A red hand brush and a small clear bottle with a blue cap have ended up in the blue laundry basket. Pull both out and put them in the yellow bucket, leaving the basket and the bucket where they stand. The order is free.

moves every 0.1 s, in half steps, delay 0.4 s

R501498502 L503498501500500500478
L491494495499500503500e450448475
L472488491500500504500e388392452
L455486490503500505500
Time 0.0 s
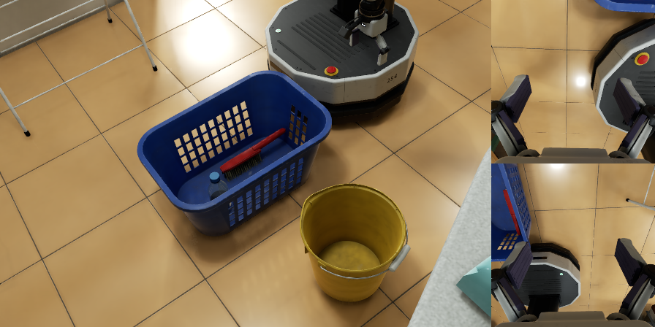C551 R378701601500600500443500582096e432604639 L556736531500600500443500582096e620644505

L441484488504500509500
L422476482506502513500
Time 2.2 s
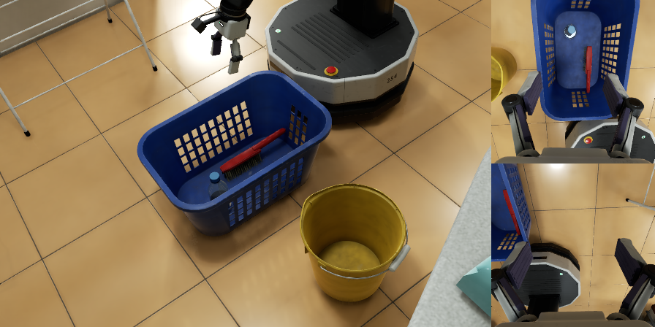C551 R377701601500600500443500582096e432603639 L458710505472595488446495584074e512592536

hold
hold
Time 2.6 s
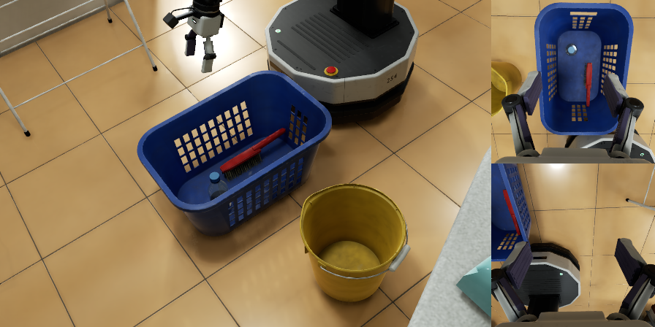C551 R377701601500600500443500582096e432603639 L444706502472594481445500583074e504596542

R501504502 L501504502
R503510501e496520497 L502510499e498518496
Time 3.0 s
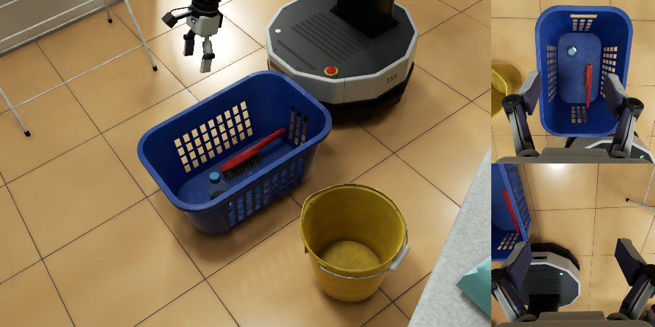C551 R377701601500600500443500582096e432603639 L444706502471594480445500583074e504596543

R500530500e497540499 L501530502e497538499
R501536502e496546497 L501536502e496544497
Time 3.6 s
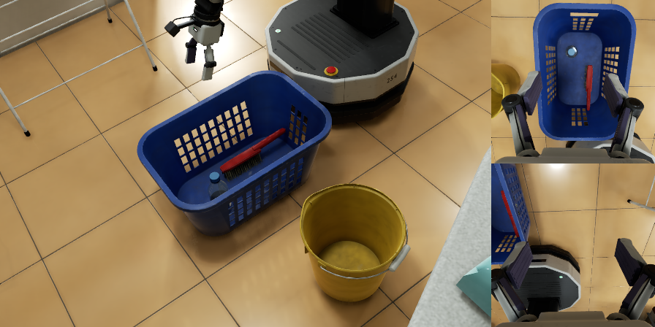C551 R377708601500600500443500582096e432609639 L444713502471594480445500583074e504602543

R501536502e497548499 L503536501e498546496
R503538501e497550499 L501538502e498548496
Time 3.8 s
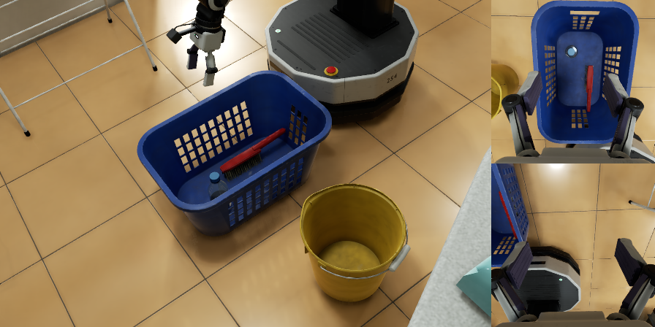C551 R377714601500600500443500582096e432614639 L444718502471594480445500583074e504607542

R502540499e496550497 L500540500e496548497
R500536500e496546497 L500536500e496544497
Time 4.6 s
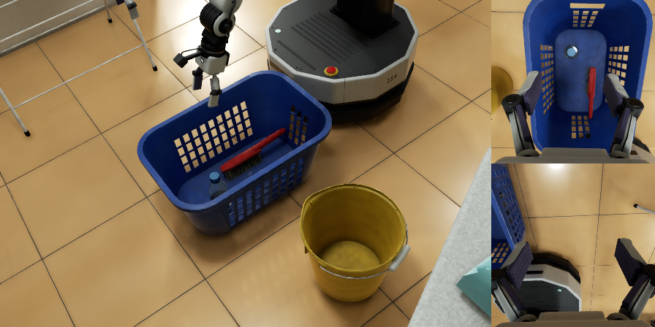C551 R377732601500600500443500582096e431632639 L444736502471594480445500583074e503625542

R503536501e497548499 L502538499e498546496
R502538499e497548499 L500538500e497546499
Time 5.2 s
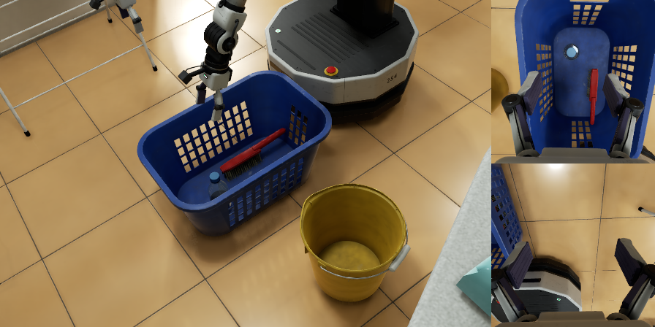C551 R378745601500600500443500582096e431645639 L444750502471594480445500583074e504638542

R502536499e497546499 L502536499e499544498
R501540502e497548499 L503540501e498546496
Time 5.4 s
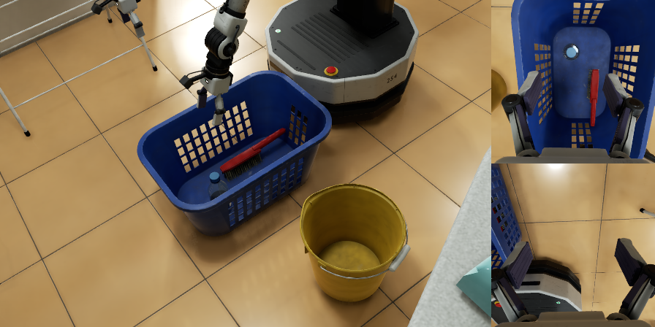C551 R377749601500600500443500582096e432650639 L444754502471594480445500583074e504642542

R501538502e497546499 L501538502e497546499
R501540502e497548499 L501540502e497548499
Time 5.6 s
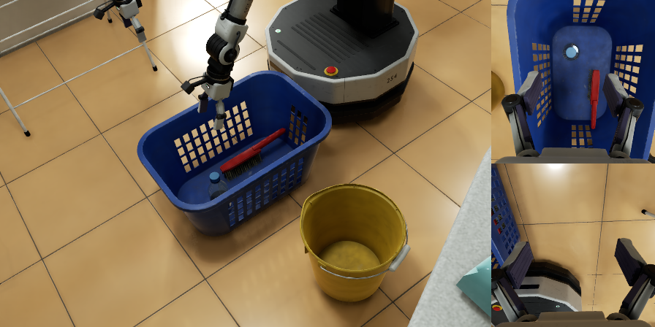C551 R377754601500600500443500582096e431655639 L444759502471594480445500583074e503647542

R502538499e497548499 L500540500e498548496
R502540499e497548499 L500540500e498548496
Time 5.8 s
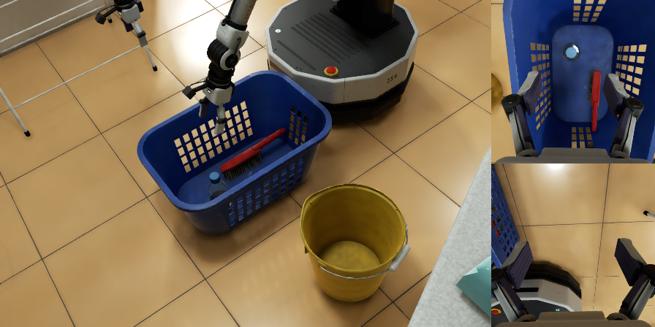C551 R378758601500600500443500582096e432659639 L444763502471594480445500583074e504651542

R501538502e497548499 L500538500e499546498
R501540502e497548499 L503540501e499548498
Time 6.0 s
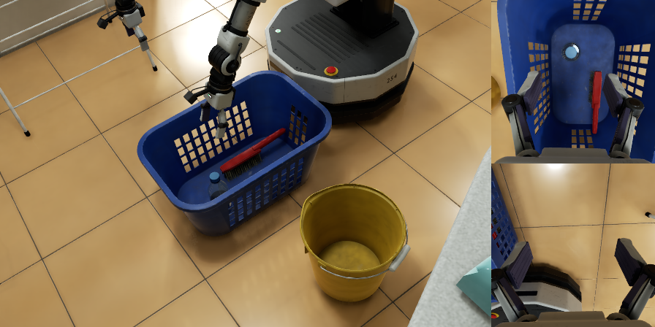C551 R377763601500600500443500582096e431663639 L444767502471594480445500583074e503656542

R500542500e497550499 L503542501e499548498
R502540499e497548499 L500540500e499548498
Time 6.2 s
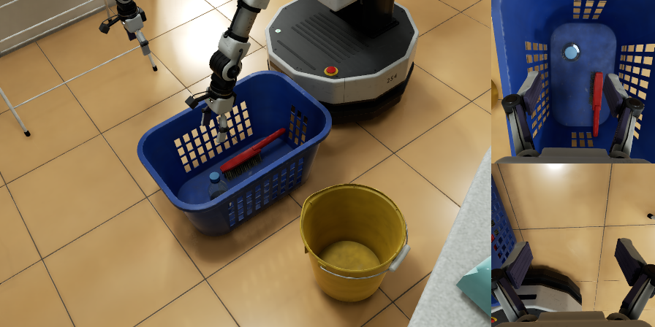C551 R378766601500600500443500582096e431668639 L444771502471594480445500583074e503661542

R503540501e497548499 L500540500e497548499
R501538502e497548499 L501538502e497546499
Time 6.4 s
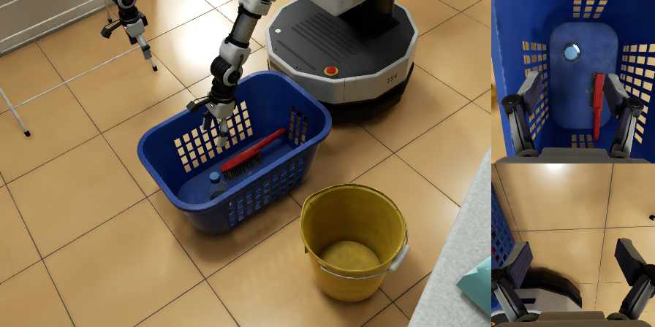C551 R378772601500600500443500582096e431673639 L444777502471594480445500583074e503665542

R500538500e497548499 L501538502e499546498
R500536500e497546499 L500536500e499544498
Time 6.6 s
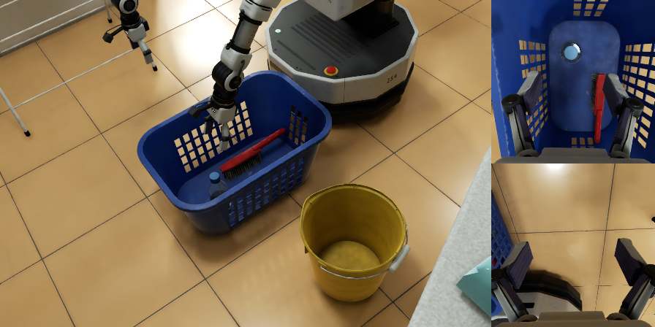C551 R377776601500600500443500582096e431677639 L444780502471594480445500583074e503670542

R500534500e499544498 L500534500e499542498
R501528502e500540500 L500528500e500538500
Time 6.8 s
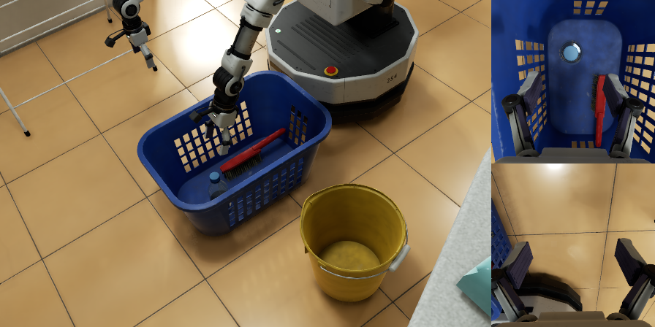C551 R378781601500600500443500582096e432682639 L444786502471594480445500583074e503675542

R503522501e500532500 L503520501e502530499
R503514501e499524498 L503514501e499522498
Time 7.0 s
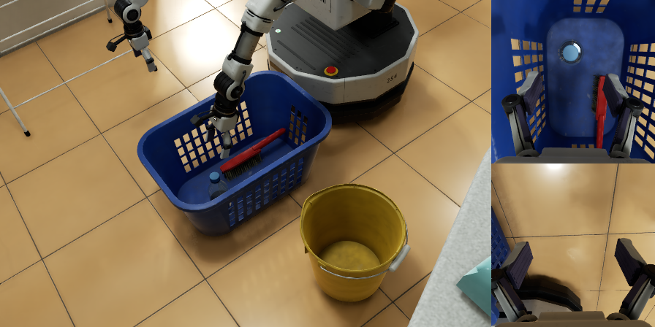C551 R378785601500600500443500582096e432686639 L444789502471594480445500583074e504679542

R500506500 L500506500
hold
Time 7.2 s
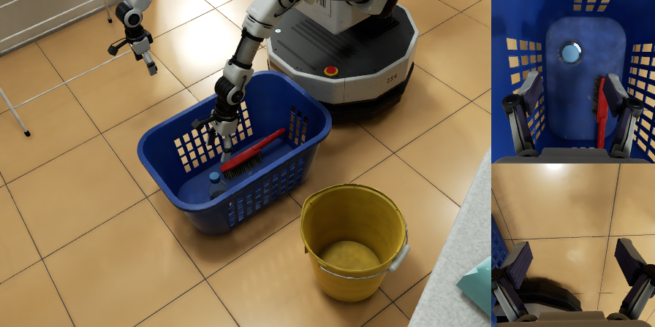C551 R377790601500600500443500582096e432691639 L444794502471594480445500583074e504683542

hold
hold
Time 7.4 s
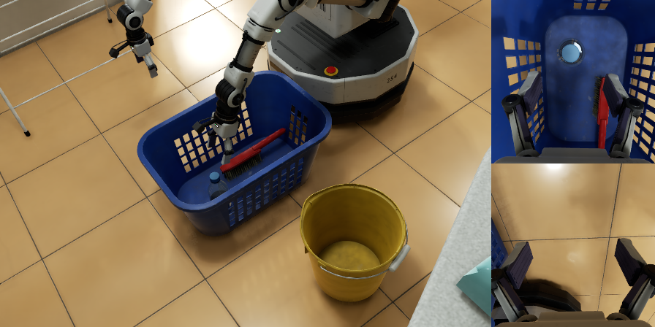C551 R378792601500600500443500582096e432694639 L444796502471593480445500583074e504686543

L490526489505500493500
L479550479511500486500
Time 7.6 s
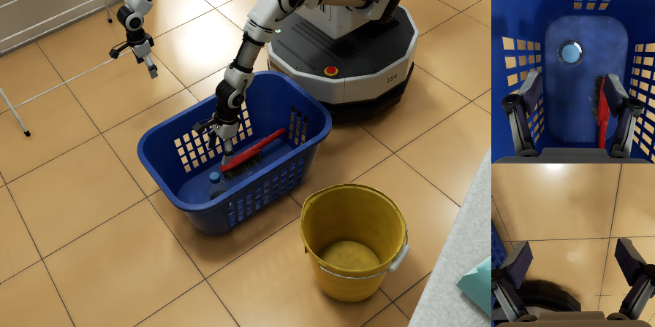C551 R377792601500600500443500582096e432695639 L444797502471593480445500583074e504687543

L476566478510500484500
L481564483507500488500
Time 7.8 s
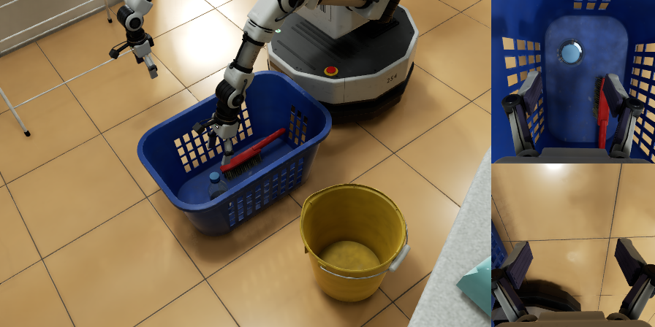C551 R377792601500600500443500582096e432695639 L444797502471594480445500583074e504687543

L486556489505500493500
L492548493
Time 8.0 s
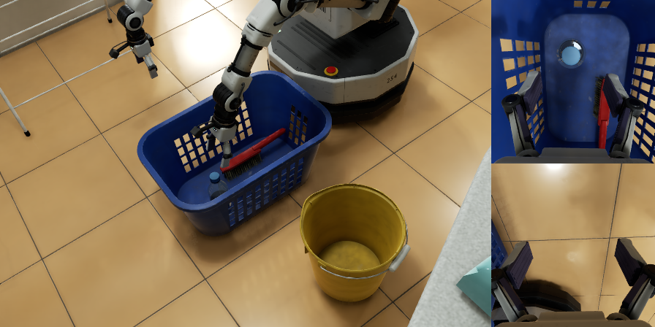C551 R377792601500600500443500582096e432695639 L443800500474595483445500583074e503690541

L496536497
L497524499
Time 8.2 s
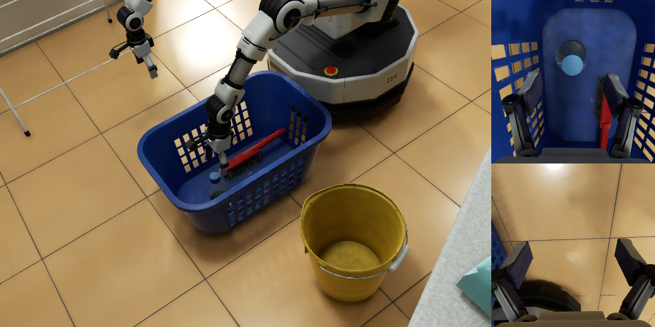C551 R377792601500600500443500582096e432695639 L440808498480597487445500583074e500699538

L498510501
L500502500
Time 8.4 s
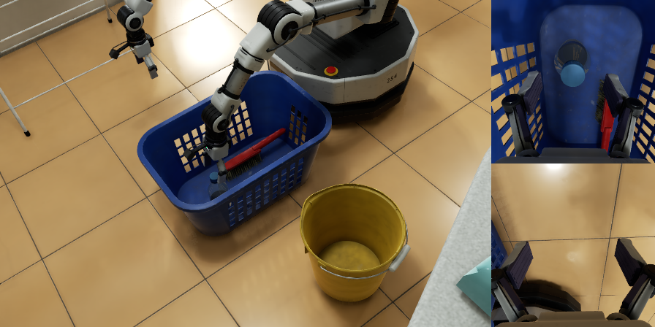C551 R377792601500600500443500582096e432695639 L439814497483598489445500583074e498707537

hold
L502498499500500500460
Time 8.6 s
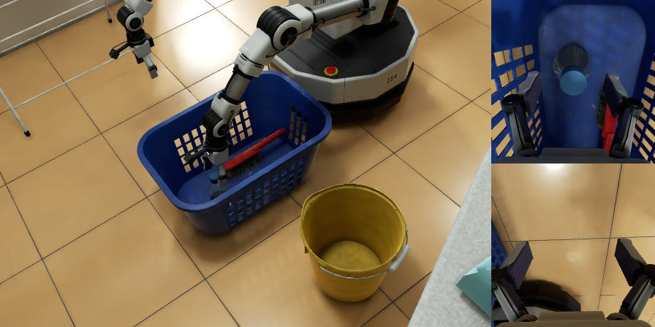C551 R377792601500600500443500582096e432695639 L438817496482598489445500583074e497711536

L500498500500500500460
L500500500500500500460
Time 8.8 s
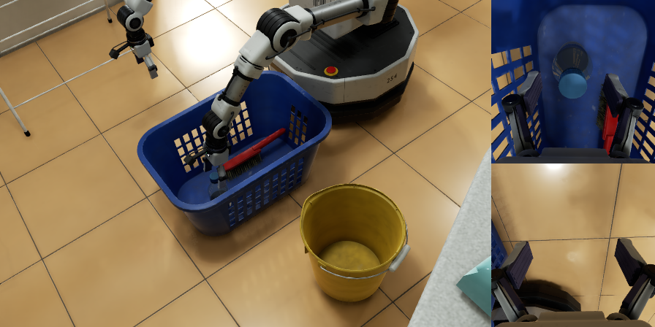C551 R377792601500600500443500582096e432695639 L438819496482598488445500583074e497712536

L501500502500500500460
L501498502500500500467
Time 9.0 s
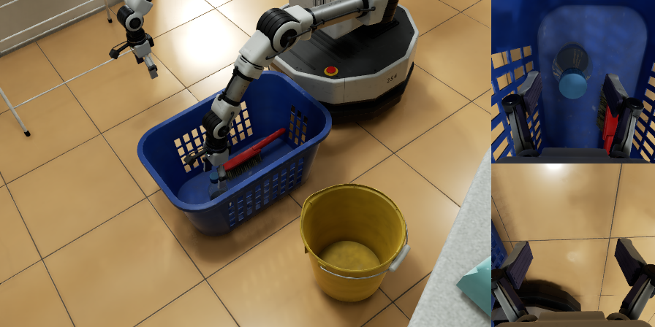C551 R377792601500600500443500582096e432695639 L438819496482598488445500583074e497712536

hold
hold
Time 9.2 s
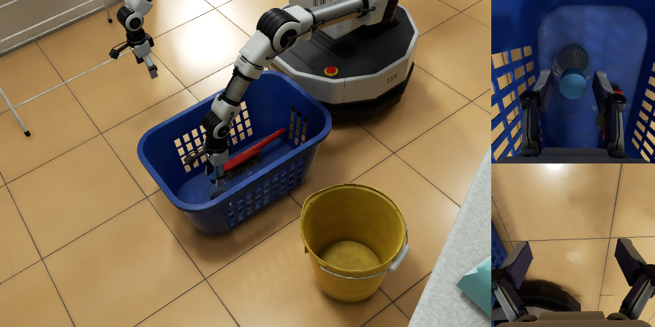C551 R377792601500600500443500582096e432695639 L438819496482598488445500583037e497713536

hold
hold
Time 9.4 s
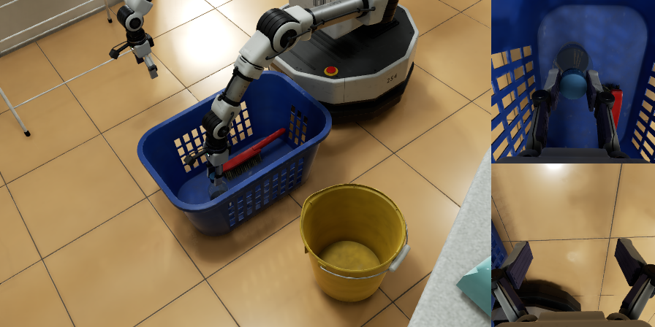C551 R377792601500600500443500582096e432695639 L438819496482598488445500583031e497713536

hold
L501496502
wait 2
L504470498
L507442497
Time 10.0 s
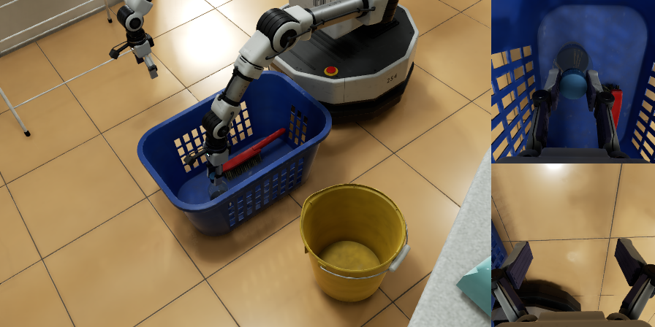C551 R377792601500600500443500582096e432695639 L438819496482598488445500583030e497713536

L508414494
L511400495
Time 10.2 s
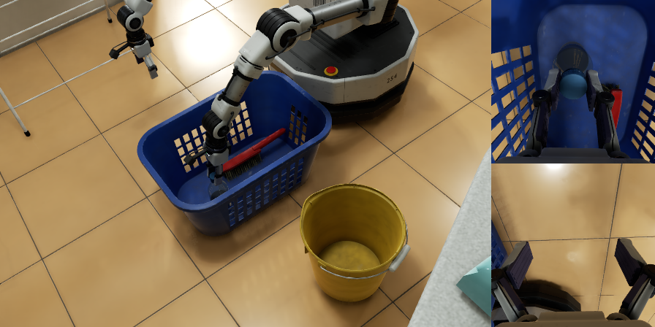C551 R377792601500600500443500582096e432695639 L438819497482598488445500583030e497713536

L511390495
L512390492
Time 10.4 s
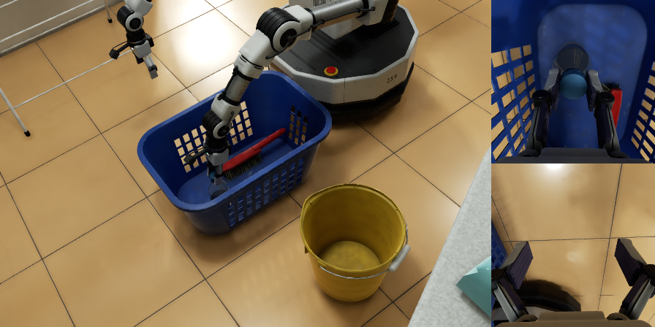C551 R377793601500600500443500582096e432695639 L438817497482598489445500583030e497711536

L515390490
L517390490
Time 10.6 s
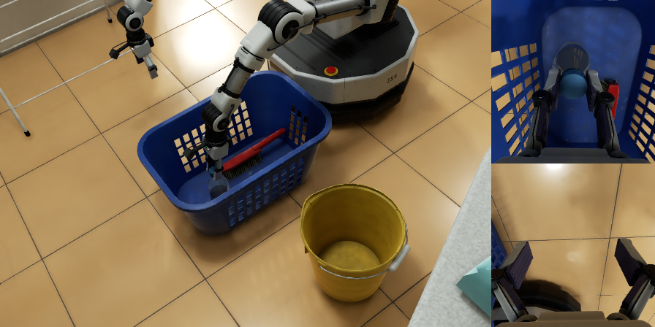C551 R377792601500600500443500582096e432695639 L439808496482598488445500583030e499704536

L523392487
L530394484
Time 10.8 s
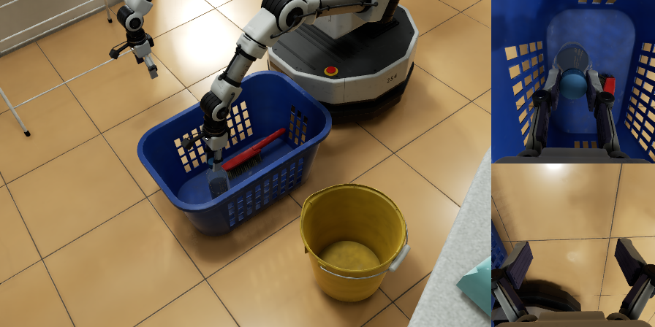C551 R377792601500600500443500582096e432695639 L440800496482598488445500583030e502696538

L538398477
L547404473
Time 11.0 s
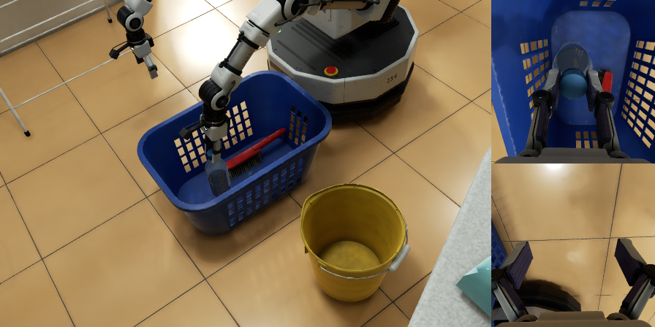C551 R377792601500600500443500582096e432695639 L442785494482598488445500583030e506688539

L557414466
L567424459
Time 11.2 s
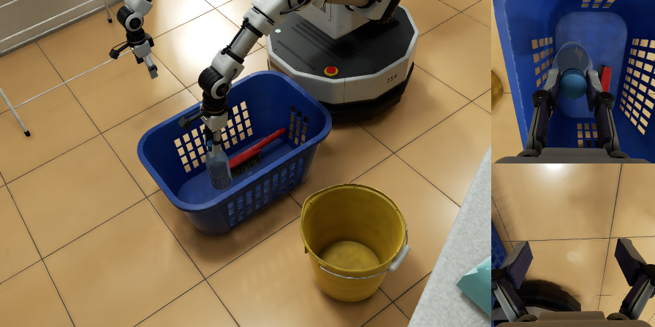C551 R377792601500600500443500582096e432695639 L444774493482598488445500583030e510682539

L578440454
L585458450
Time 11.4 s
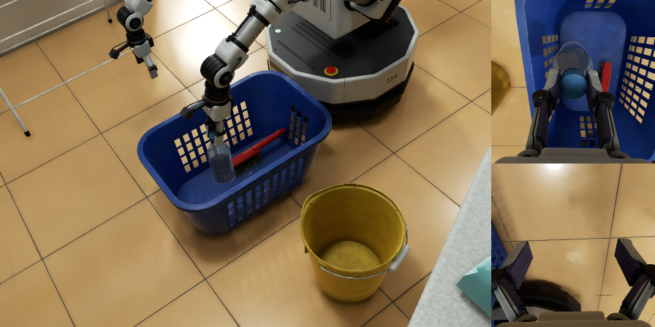C551 R377792601500600500443500582096e432695639 L448763490482598489445500583030e516676539

L589476446
L593488444
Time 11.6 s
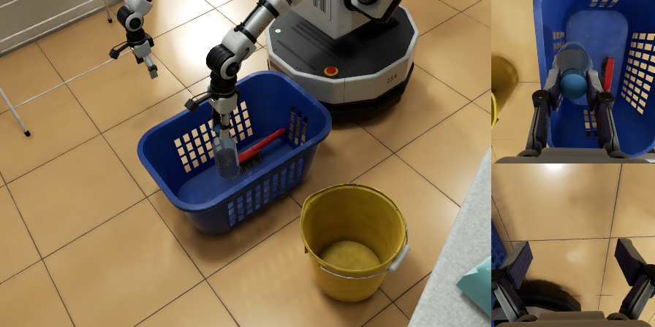C551 R377792601500600500443500582096e432695639 L454753487482598489445499583030e522671538

L593498444499502498500
L593500444
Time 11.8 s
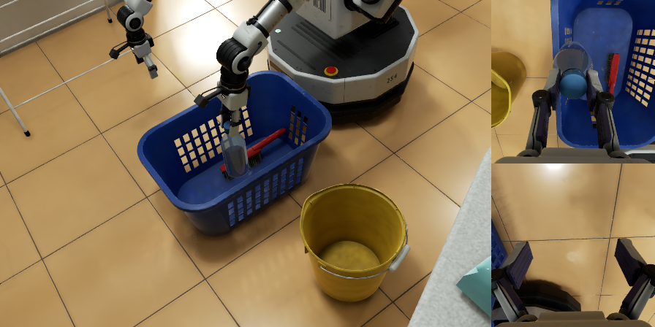C551 R377792601500600500443500582096e432695639 L462747482482598489445499583030e530667535

L593502444
L590502443
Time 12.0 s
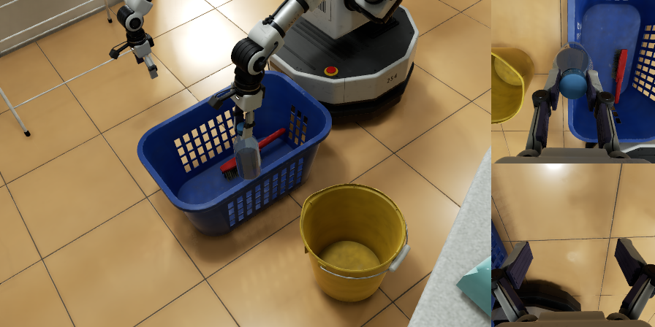C551 R377792601500600500443500582096e432695639 L472744476482598489445499583030e539666531

L590502443
L589502444
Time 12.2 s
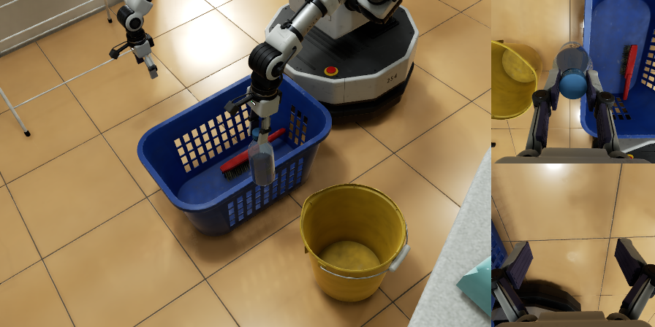C551 R377792601500600500443500582096e432695639 L482744470481598489446499584030e548666526

L577502452
L566502457
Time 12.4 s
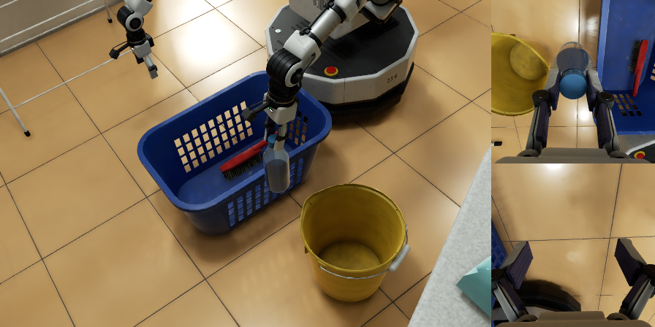C551 R378792601500600500443500582096e432695639 L489744465481598489446499584030e557667521

L552502466
L541502474
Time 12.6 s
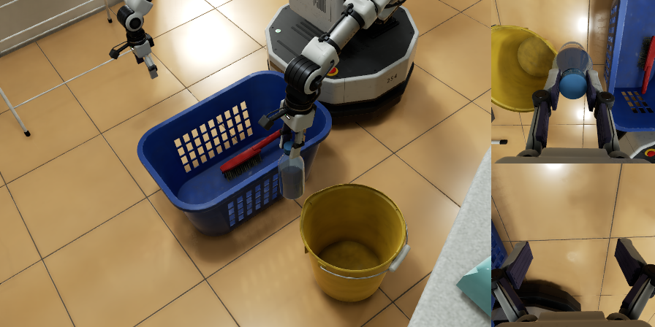C551 R378792601500600500443500582096e432695639 L501745457481598489446499584030e565670517

L522498485
hold
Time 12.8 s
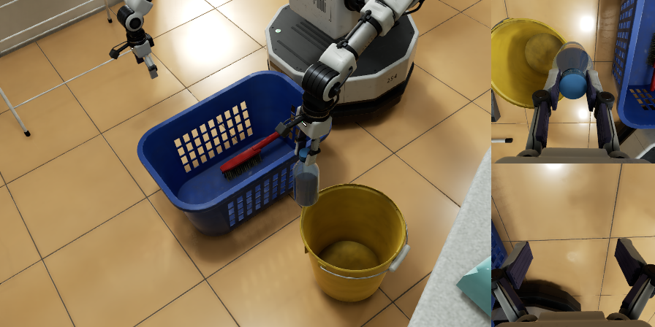C551 R378792601500600500443500582096e432695639 L510746452481598489446499584030e572673514

L501496502
hold
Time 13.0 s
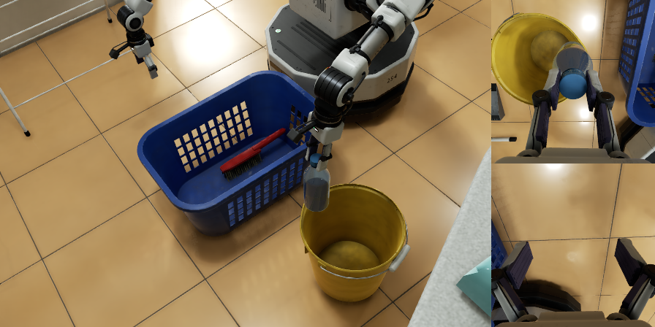C551 R378792601500600500443500582096e432695639 L516746448482598489446499584030e576676512

hold
L504522498
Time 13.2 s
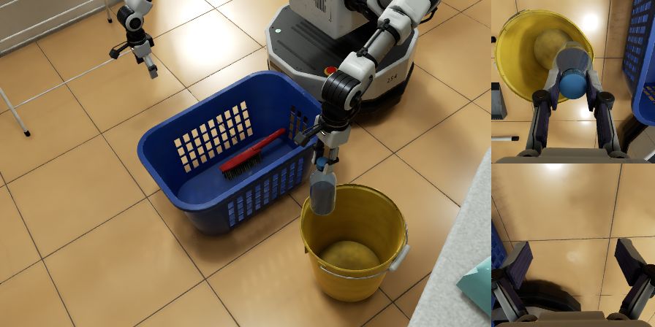C551 R378792601500600500443500582096e432695639 L518747446482598489446499584030e578677511

L506550495
L510574493
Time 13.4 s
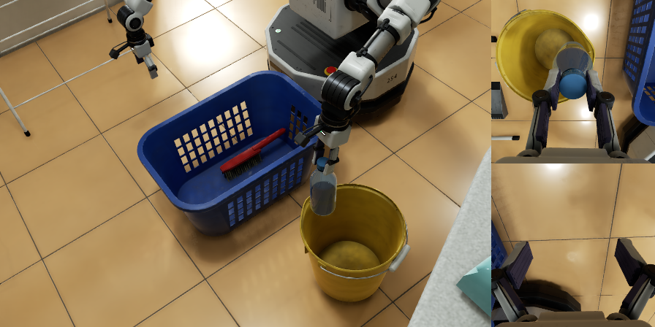C551 R377792601500600500443500582096e432695639 L518747446482598489446500584030e578677511

L512584492498502501500
L513592489
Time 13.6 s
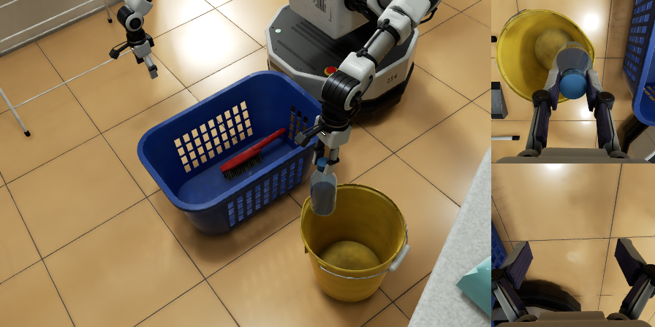C551 R378792601500600500443500582096e432695639 L519747446482598489446500584030e578677511

L514596491500500500500
L512596492
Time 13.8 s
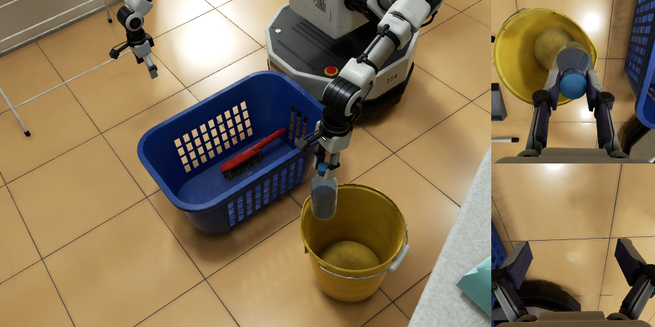C551 R378792601500600500443500582096e432695639 L519753445482598489446500584030e578679509

L512594492
L512594492
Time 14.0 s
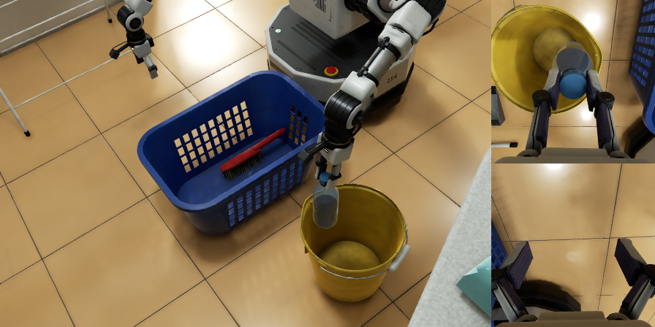C551 R378792601500600500443500582096e432695639 L520762444482598489446500584030e579683507

L510592493
L506584495
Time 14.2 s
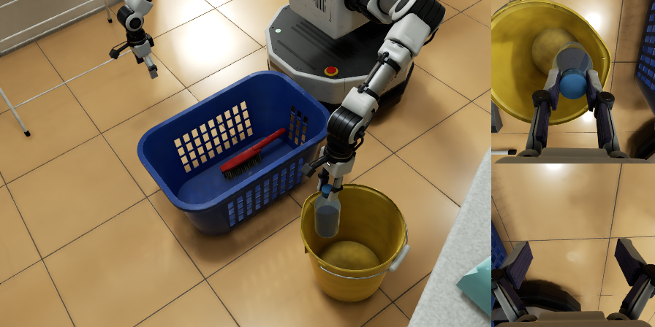C551 R378792601500600500443500582096e432695639 L522774442482598489446500584030e578688504

L504576498
L502566499
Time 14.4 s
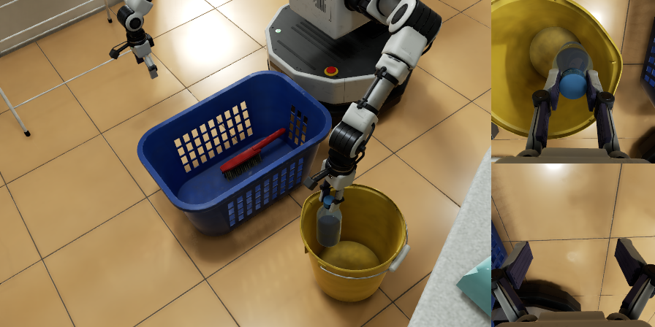C551 R378792601500600500443500582096e432695639 L523785441482598489446500584030e576693501

L502556499
L501544502
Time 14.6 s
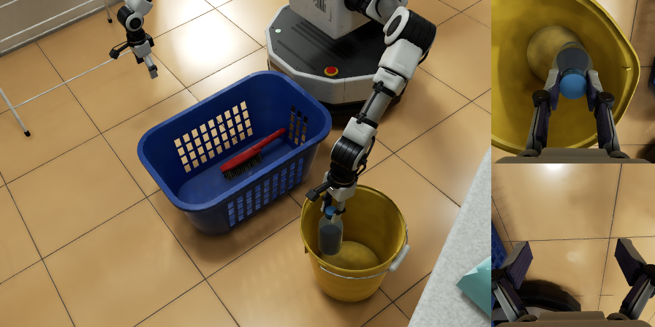C551 R378792601500600500443500582096e432695639 L524793441482598489446499584030e573698499

L501534502
L500524500
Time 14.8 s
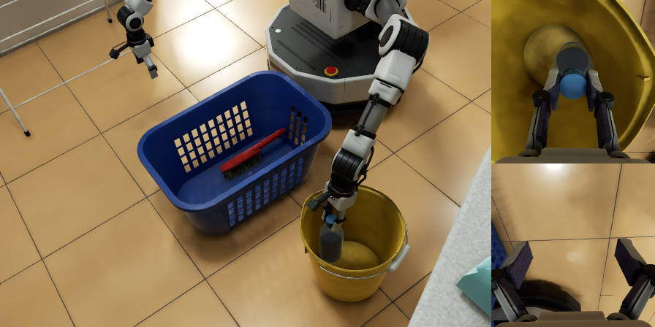C551 R378792601500600500443500582096e432695639 L524805440482598489446499584030e570703497

L501516502
L501504502
